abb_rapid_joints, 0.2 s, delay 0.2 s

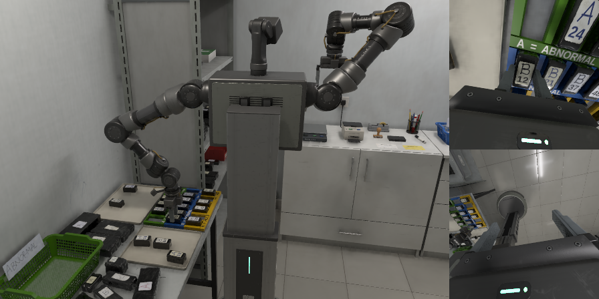R joints -17 136 55 132 -73 50 170, 339 -306 1389, 0 0 -100, 0 -100 0, 110. L joints -1 69 -88 119 -2 -50 -2, 76 383 794, 0 0 -100, 100 -4 0, 37. Torso joints 906. Base. Camera -1336 -99 1729, 91 15 -37, 16 -99 -1
T_ROB_R: MoveAbsJ [-16.6,136.5,55.0,132.1,-73.1,50.2,170.0], vmax, fine, tool0;
T_ROB_R: g_MoveTo 110.0;
T_ROB_L: MoveAbsJ [-0.7,68.6,-87.6,118.8,-2.0,-50.1,-1.7], vmax, fine, tool0;
T_ROB_L: g_MoveTo 37.3;
Set_torso [906.1];
Set_base [0.0,0.0,0.0];

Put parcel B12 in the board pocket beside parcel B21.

T_ROB_R: MoveAbsJ [-16.5,136.6,55.1,132.0,-73.2,50.4,169.9], vmax, fine, tool0;
T_ROB_L: MoveAbsJ [1.1,67.8,-89.2,117.8,-3.2,-49.9,-0.3], vmax, fine, tool0;
T_ROB_L: g_MoveTo 52.3;
Set_torso [904.9];
